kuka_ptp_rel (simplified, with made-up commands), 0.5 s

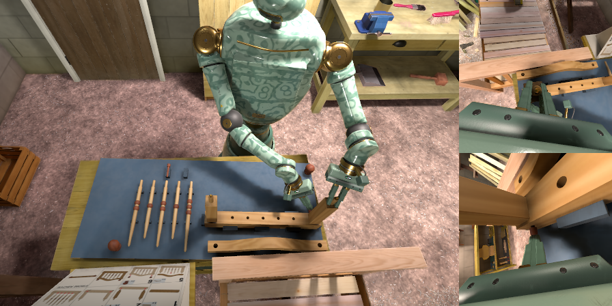R joints 49 -19 -68 47 34 -37 78, 506 253 59, 46 64 -62, 12 -74 -67, 0. L joints 46 32 -17 110 81 -122 58, 562 260 281, 59 -13 -80, -22 -97 -1, 15. Torso joints 368. Base. Camera 886 -78 1064, -50 -3 -86, -13 99 4

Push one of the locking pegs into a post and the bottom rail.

R: PTP_REL {A1 0.78, A2 -0.52, A3 0.01, A4 -1.60, A5 1.94, A6 0.40, A7 -2.08}
R: GRIP(0.4)
L: PTP_REL {A1 1.34, A2 0.35, A3 -0.38, A4 0.17, A5 1.60, A6 -1.47, A7 1.44}
L: GRIP(0.0)
SET_base({forward -0.4, left -0.2, turn_left 0.01})
